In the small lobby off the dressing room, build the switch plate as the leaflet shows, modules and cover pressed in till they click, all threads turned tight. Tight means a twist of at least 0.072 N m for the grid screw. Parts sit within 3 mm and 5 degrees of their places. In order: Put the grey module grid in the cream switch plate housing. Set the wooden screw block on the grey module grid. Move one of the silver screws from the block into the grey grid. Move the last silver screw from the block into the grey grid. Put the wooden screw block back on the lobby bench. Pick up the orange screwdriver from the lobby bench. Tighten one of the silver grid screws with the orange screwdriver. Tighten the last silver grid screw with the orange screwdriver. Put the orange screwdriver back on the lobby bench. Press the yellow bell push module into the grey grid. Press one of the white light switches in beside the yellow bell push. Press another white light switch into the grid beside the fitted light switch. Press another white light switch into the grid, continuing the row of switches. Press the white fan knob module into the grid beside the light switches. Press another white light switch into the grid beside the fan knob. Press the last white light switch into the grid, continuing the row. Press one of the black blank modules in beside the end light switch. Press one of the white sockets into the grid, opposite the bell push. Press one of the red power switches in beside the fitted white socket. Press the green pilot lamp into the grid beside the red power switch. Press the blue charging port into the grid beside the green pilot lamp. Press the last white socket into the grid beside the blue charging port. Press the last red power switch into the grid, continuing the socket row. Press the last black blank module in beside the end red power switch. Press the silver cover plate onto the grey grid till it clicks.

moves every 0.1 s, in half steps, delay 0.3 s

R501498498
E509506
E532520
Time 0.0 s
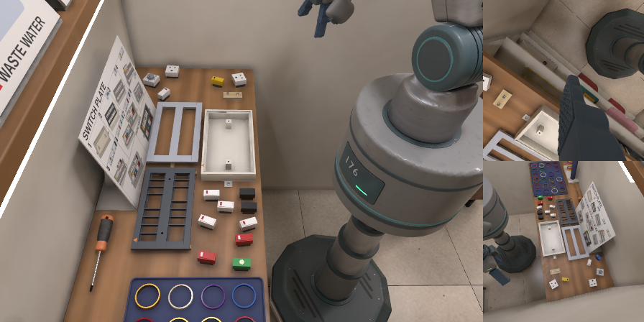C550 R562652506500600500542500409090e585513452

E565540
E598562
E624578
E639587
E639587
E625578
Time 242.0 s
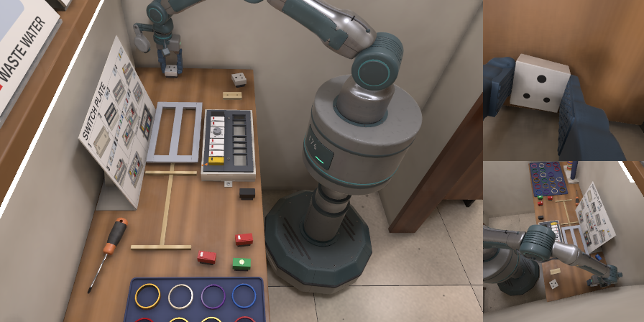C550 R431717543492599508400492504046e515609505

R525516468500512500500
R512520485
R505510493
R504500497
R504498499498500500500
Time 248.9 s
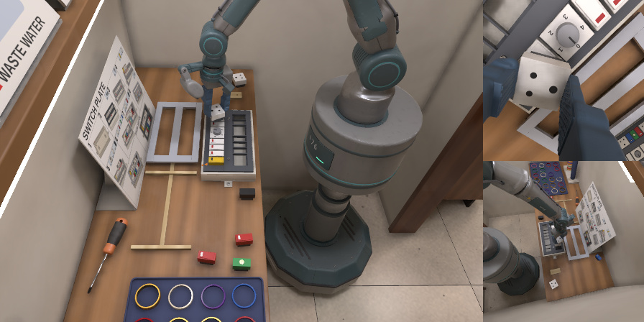C550 R483698456491600497409491459044e550560462

R549528412498536501500
R537532438498526500500
R523524463498516500500
R509512485498508500500
R504502496
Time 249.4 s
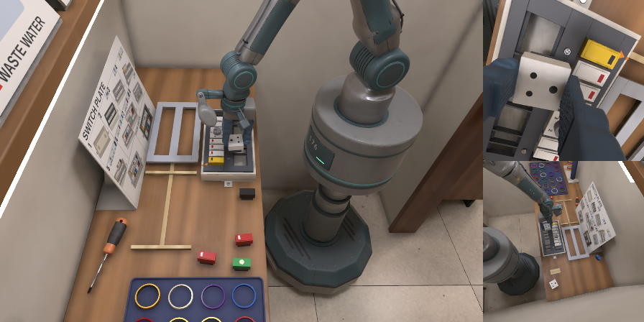C550 R497703430490599500401490492044e553560449

hold
hold
hold
hold
R500498502
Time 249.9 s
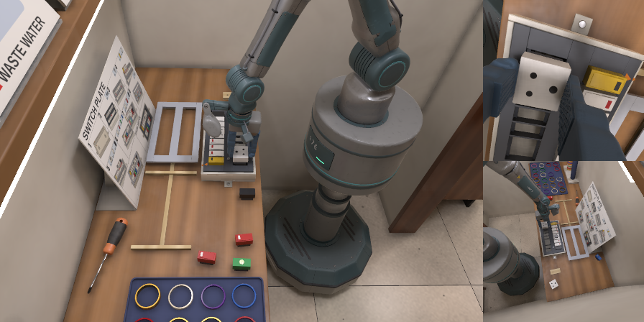C550 R499706427490600500400490498044e552561447

hold
R500498502
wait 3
R504504500498500500500
R504512500
R504518500498500502500
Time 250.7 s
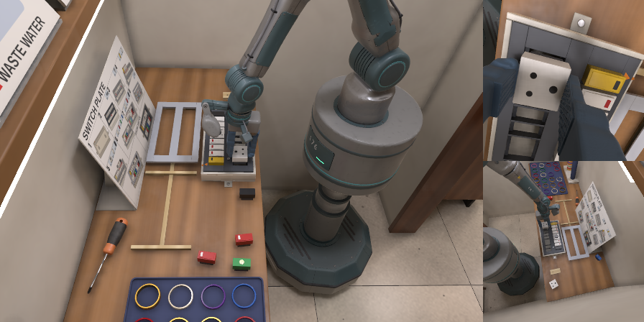C550 R499706427490600500400490498044e552561447

R502520500
R502520500
R502518500
R502518500
R500514500
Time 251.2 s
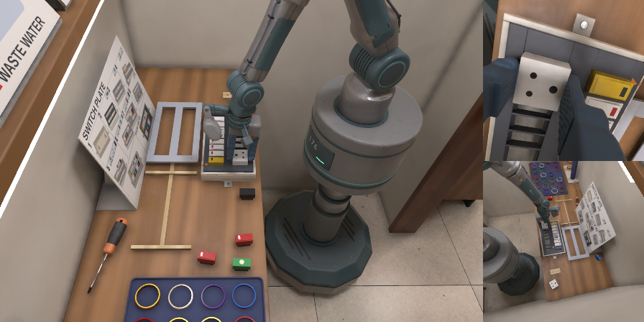C550 R499711427490599499401490498044e548563446

R500514500
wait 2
R500506500
R500500500500500502510
R500498500500500500508
hold
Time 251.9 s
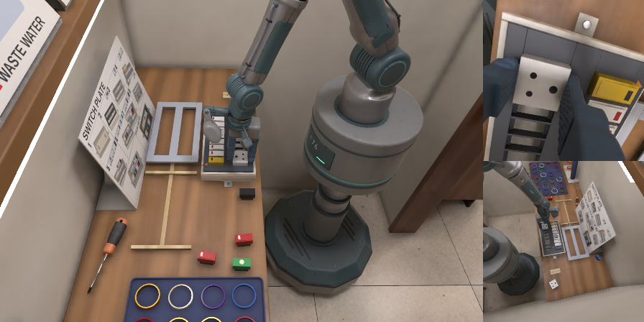C550 R499712427490600499401490498044e547564446

R502498500
hold
R502494500
R498492500
R498482500
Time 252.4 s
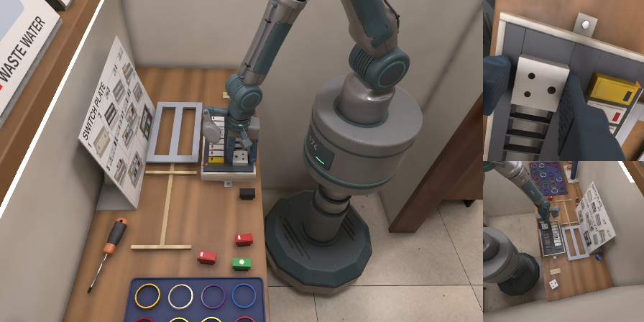C550 R499712427490600499400490498052e547564446

R500474500
R503472488
R504476470500498500500
R504480438500496500500
R504484410500496500500
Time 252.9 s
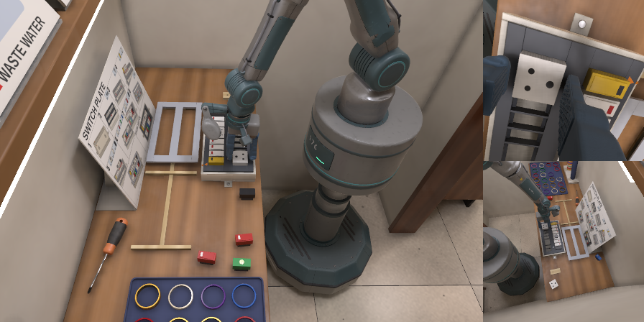C550 R499707426490600499401490498052e550562447

R506490390500494500500
R507494382500494500500
R506496380500494500500
R506498380498494500500
R507502380498494500500
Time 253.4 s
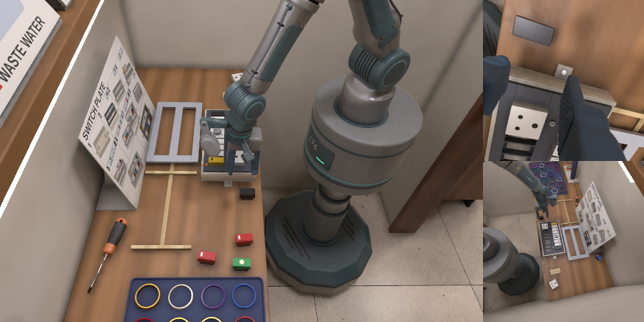C550 R500704403490600500401490493052e553564436

R506508382498494500500
R506520394498494498500
R505528410
R503526440498496500500
R501518466
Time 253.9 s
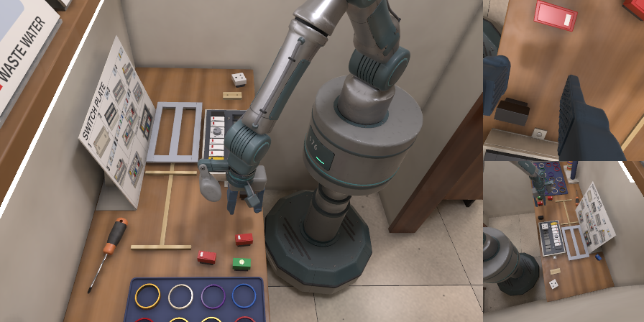C550 R501706372491600500401491488052e552572419

R500508488
hold
hold
hold
hold
